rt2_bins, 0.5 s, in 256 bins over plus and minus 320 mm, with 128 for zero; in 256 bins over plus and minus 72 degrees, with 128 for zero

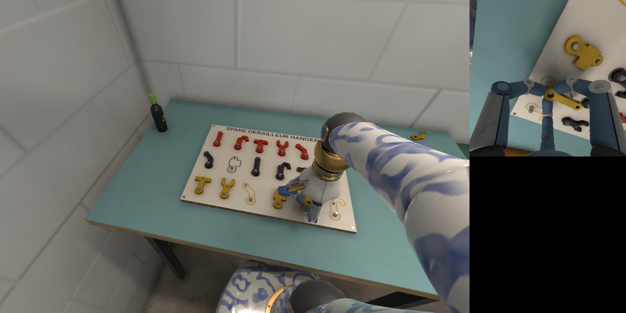R 290 -39 1015, 0 0 -100, 98 -21 0, 16, tips 0 -12 131, 17 9 131, -15 8 131. Base. Camera 19 151 1509, 67 0 -74, -1 -100 0

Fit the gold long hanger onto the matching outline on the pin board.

0 126 128 126 129 128 130 253 128 128 128 128 128 128 128 128 128 128 128 128
